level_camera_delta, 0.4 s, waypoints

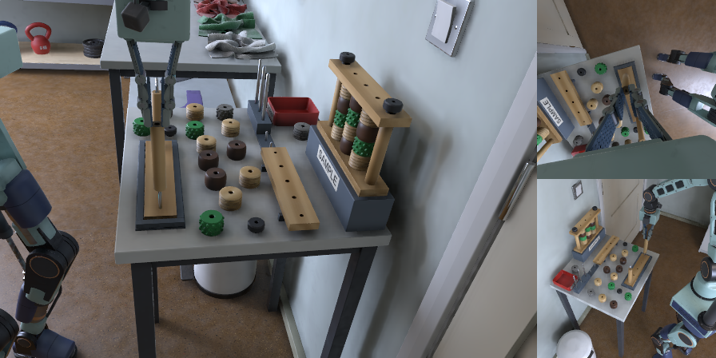R -138 331 635, 0 100 0, -98 0 -21, 13. Camera 541, 6 57 82, 99 -11 0

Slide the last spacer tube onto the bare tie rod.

R500528499500500500500
